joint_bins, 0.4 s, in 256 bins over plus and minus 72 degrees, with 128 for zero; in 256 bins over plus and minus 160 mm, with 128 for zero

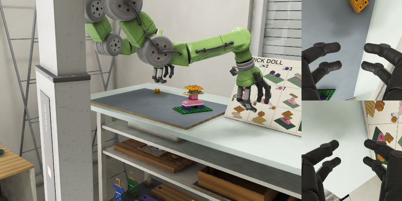R joints 10 -22 47 76 152 93 145, 523 -276 123, 40 -7 -92, 92 -4 40, 44, tips 18 -30 147, 18 30 146, -18 30 146, -18 -30 146. L joints 19 -10 33 79 151 96 -25, 523 344 104, 35 11 -93, 86 37 36, 36, tips 18 26 130, 18 -26 130, -18 -25 130, -18 26 130. Torso joints 787. Base. Camera -381 -1041 416, 49 83 -25, 86 -50 2

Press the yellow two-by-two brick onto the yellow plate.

128 128 128 128 128 128 128 89 128 128 128 128 128 128 128 128 128 128 128 128 142 174 111 76 124 135 104 72 128 128 128 128 128 128 128 128 128 128 128 128 128 128 128 128
